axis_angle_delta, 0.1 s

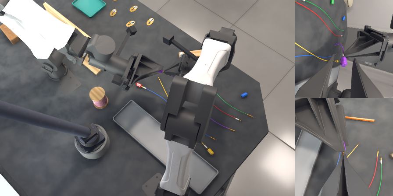R 296 -18 125, -34 52 -78, 84 54 -1, 2. L 281 10 126, 50 -77 -40, 9 -41 91, 36. Camera -44 -473 1073, 22 40 -89, 77 -64 -9

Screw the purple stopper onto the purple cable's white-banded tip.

right position: 0.0 0.0 0.0; rotation: 0.16 -0.99 0.01 0.1; gripper: 0.0
left position: -0.2 -0.1 0.0; rotation: -0.50 0.77 0.40 23.6
